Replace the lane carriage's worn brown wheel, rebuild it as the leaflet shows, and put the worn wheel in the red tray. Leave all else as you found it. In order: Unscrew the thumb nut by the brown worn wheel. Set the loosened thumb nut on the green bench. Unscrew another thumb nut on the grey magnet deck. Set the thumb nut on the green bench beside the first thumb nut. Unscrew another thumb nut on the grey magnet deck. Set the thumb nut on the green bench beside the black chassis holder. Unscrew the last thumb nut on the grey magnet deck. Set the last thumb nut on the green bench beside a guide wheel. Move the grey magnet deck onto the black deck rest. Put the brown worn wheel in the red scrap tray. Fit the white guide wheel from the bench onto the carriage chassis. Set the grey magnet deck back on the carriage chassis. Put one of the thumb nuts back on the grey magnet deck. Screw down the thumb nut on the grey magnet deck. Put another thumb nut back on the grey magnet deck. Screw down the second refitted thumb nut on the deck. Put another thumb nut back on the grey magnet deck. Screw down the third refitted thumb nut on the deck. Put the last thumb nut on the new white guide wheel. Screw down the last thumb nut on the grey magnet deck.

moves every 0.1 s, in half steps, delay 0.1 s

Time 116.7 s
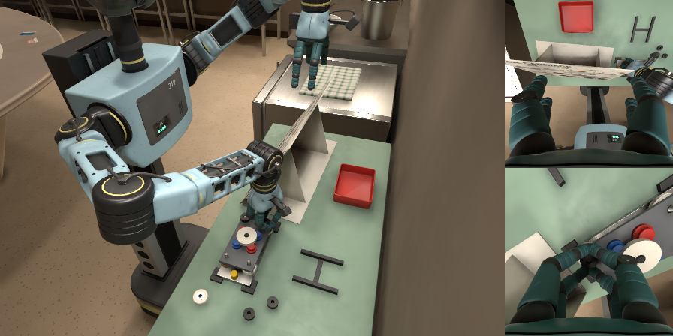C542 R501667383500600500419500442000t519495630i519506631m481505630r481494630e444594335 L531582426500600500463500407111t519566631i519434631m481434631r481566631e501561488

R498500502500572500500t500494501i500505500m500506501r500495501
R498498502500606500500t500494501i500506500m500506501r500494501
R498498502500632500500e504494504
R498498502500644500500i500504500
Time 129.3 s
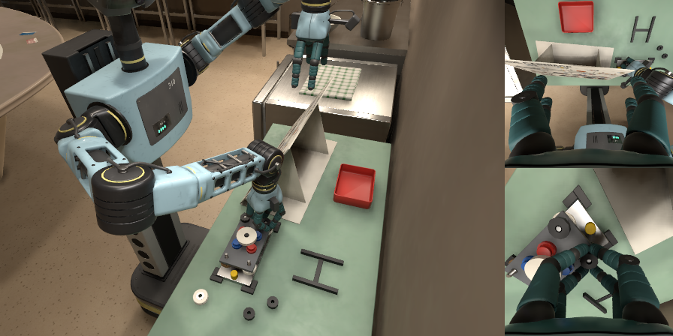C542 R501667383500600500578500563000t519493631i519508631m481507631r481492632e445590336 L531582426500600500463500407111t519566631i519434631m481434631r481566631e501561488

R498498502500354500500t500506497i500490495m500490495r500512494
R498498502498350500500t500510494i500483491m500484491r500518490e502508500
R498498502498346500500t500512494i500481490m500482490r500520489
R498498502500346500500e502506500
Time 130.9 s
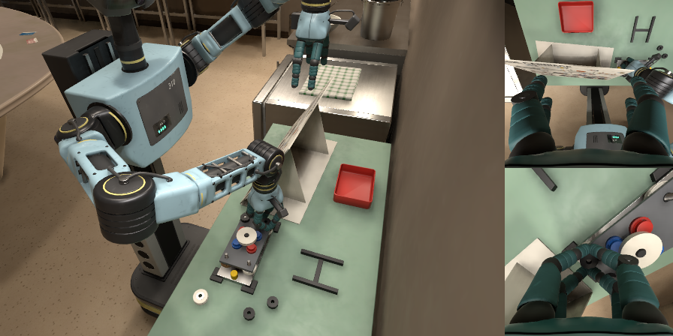C542 R501667384500600500417500445000t519496630i519506631m481505630r481494631e445594336 L531582426500600500463500407111t519566631i519434631m481434631r481566631e501561488

Rt500509496i500484492m500486493r500517491
Rt500507497i500487494m500489495r500514493
hold
R498498502500502500500
R498498502500514500500t499504498i500491496m500493496r500509495e502496502
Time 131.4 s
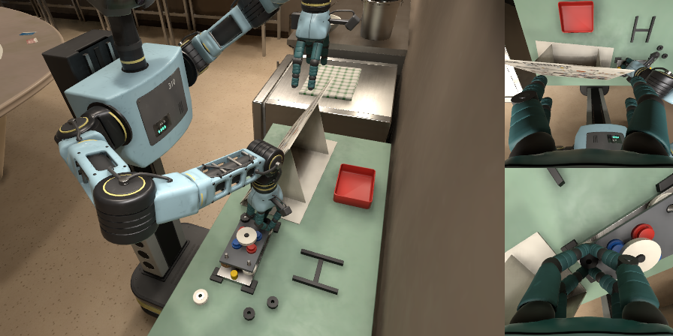C542 R501667384500600500419500441000t519495630i519507631m481505630r481494631e445594336 L531582426500600500463500407111t519566631i519434631m481434631r481566631e501561488

R498498502500534498500t499497499i500499498m500501499r500501498
R498498502500572498500t500493501i500505500m500506501r500495500
R498498502500608500500m500506501r500494500e502494502
R498498502500632500500i500505501
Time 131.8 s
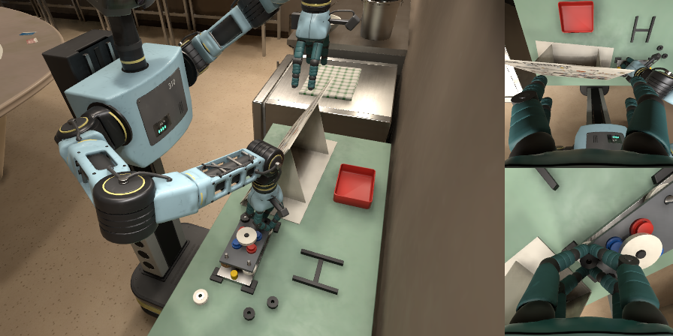C542 R501667384500600500408500460001t519491630i519508630m481508630r481492631e444594335 L531582426500600500463500407111t519566631i519434631m481434631r481566631e501561488

R498500502500644500500i500504501e504494504
R498500500500650500500
R498498500500652500500i500501500e504494504
R498498500500652500500
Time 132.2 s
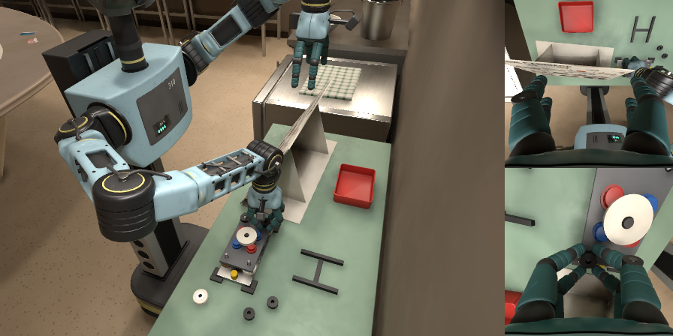C542 R501667384500600500406500534008t519488631i519512631m481512631r481488631e444593336 L531582426500600500463500407111t519566631i519434631m481434631r481566631e501561488

R498498502500652500500e504492504
R498500502500652500500
R498500502500652500500e504494504
R498500500500652500500
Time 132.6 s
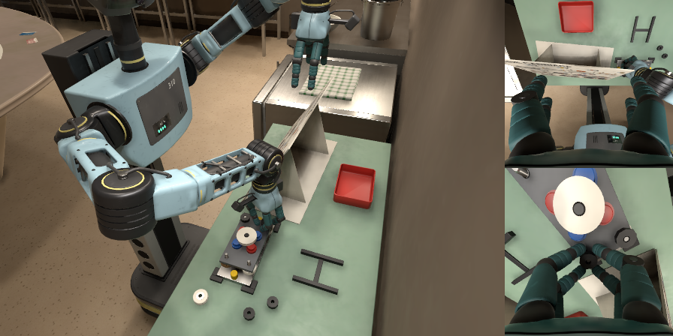C542 R501667384500600500459500591008t519488631i519512631m481512631r481488631e445592336 L531582426500600500463500407111t519566631i519434631m481434631r481566631e501561488

R500498500500652500500e502488504
R500498502500654500500
R500498502500654500500
R498498502500652500500e502496502
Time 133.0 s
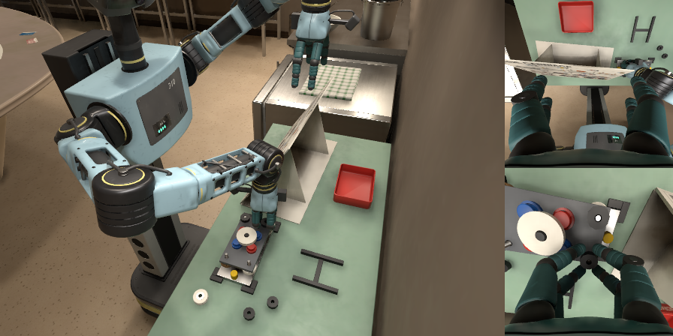C542 R501667384500600500538500593008t519488631i519512631m481512631r481488631e445590337 L531582426500600500463500407111t519566631i519434631m481434631r481566631e501561488

R498498500500644498500
R498498500500608498500
hold
hold
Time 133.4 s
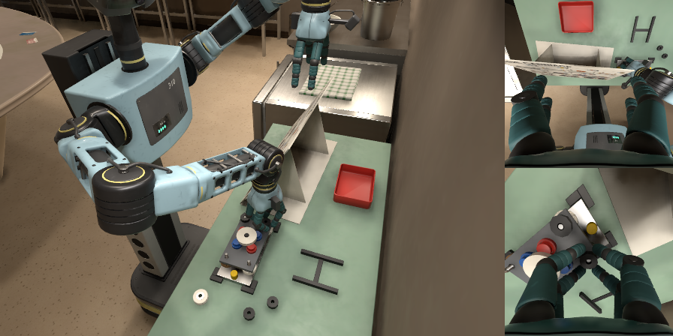C542 R501667384500600500589500546008t519488631i519512631m481512631r481488631e445590337 L531582426500600500463500407111t519566631i519434631m481434631r481566631e501561488

hold
hold
hold
R498500502500490500500t500505500i500495500m500495500r500504500e504498504
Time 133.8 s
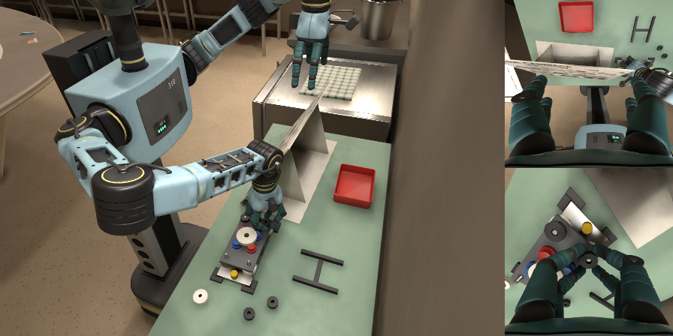C542 R501667383500600500592500540008t519488631i519512631m481512631r481488631e445590336 L531582426500600500463500407111t519566631i519434631m481434631r481566631e501561488

R498500502500472500500e502498502
R498500502500434500500t500506500m500495500r500504500
R498498502500396500500t500504500i500495500m500495500r500505500
R498498502500368500500i500496500e502508500
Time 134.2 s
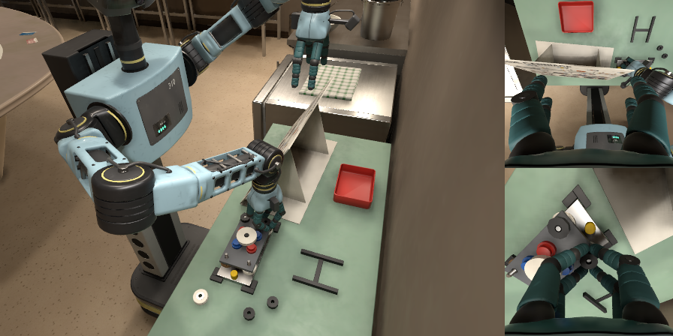C542 R501667384500600500578500562000t519494631i519508631m481507631r481491631e445590336 L531582426500600500463500407111t519566631i519434631m481434631r481566631e501561488

R498498502500354500500t500503499i500497499m500497499r500503499
R498500502500348500500t500507496i500490495m500490495r500510495e500502500
R498500502500346500500t500512494i500483491m500484491r500516491
R498498502500346500500t499513493i500481489m500482489r500519489
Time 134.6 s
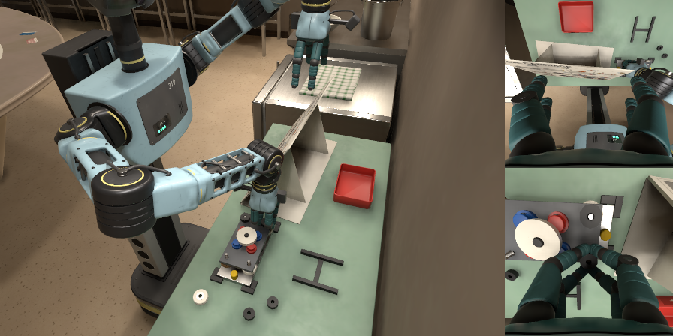C542 R501667384500600500512500599000t519496631i519507631m481505631r481493631e445591336 L531582426500600500463500407111t519566631i519434631m481434631r481566631e501561488

R498498502498346500500i500481490m500482490
R498498502498346500500r500518490e502506500
R498498502498346500500t500512494i500481490
R498498502500346500500
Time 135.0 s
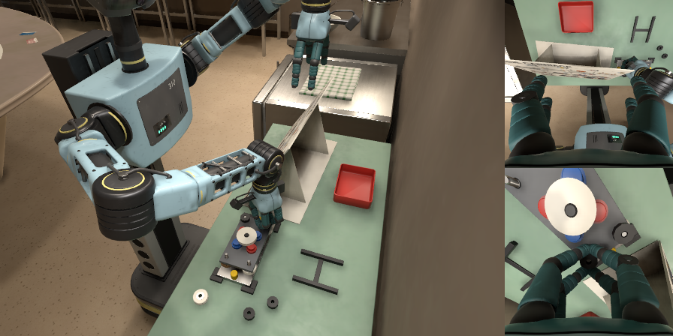C542 R501667384500600500436500577000t519496630i519507631m481504630r481493630e445592336 L531582426500600500463500407111t519566631i519434631m481434631r481566631e501561488

R498498502500346500500e502506500
R498498502500346500500
R498498502500346498500e500502500
R498498502500346498500
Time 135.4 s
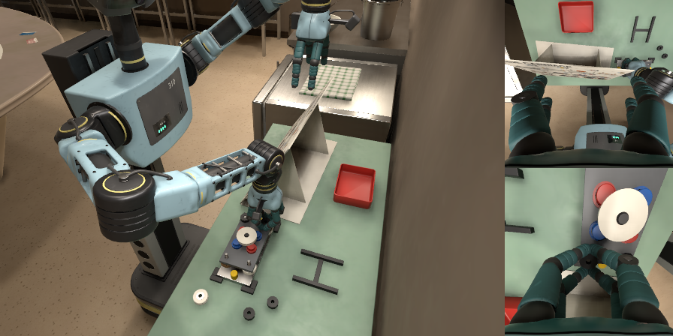C542 R501667384500600500400500506000t519496630i519507631m481504630r481493630e445593336 L531582426500600500463500407111t519566631i519434631m481434631r481566631e501561488

R498498502500352498500
R498498502500390500500
hold
R498498502500472500500
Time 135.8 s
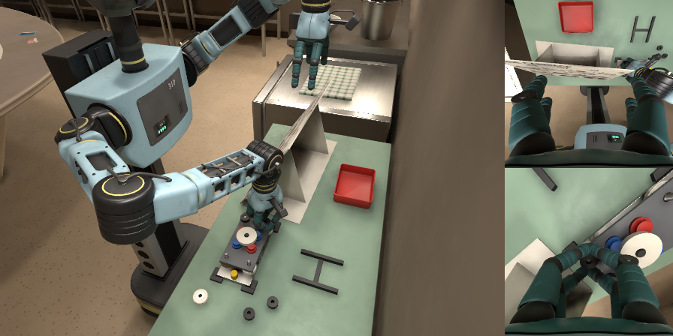C542 R501667383500600500417500445000t519496630i519507631m481504630r481493630e444594335 L531582426500600500463500407111t519566631i519434631m481434631r481566631e501561488

Rt500510495i500484491m500485492r500515492
Rt500508496i500487493m500488494r500512494
hold
R498498502500502500500
R498498502500516500500t499504498i500491496m500493496r500509496e502494502
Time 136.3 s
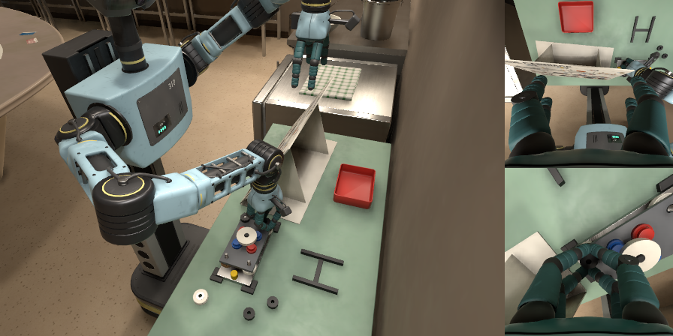C542 R501667384500600500419500441000t519496630i519507631m481504630r481493631e444594335 L531582426500600500463500407111t519566631i519434631m481434631r481566631e501561488

R498498502500536500500t499497500i500499499m500501499r500501499
R498498502500574500500t499493500i500504500m500507500r500495500
R498498502500610500500t500493500i500505500e502496502
R498500502500638500500m500505501r500496501
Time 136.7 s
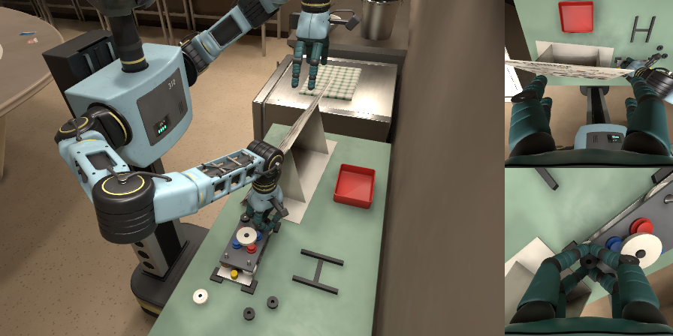C542 R501667384500600500408500461001t519492630i519509631m481508630r481491630e444593335 L531582426500600500463500407111t519566631i519434631m481434631r481566631e501561488

R498500502500652500500t500496501e504492504
R500500500500656500500t500499500
R500498500500658500500
R498498500500660500500e504494504
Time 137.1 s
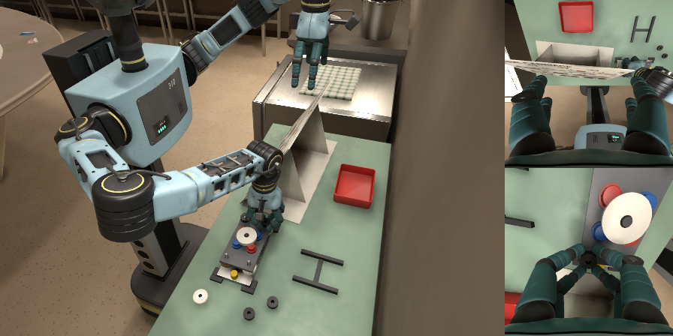C542 R501667384500600500407500537009t519487631i519512631m481512631r481488631e444593336 L531582426500600500463500407111t519566631i519434631m481434631r481566631e501561488

R498498502500660500500
R498498502500660500500e502488504
R498500502500658500500
R498500502500660500500
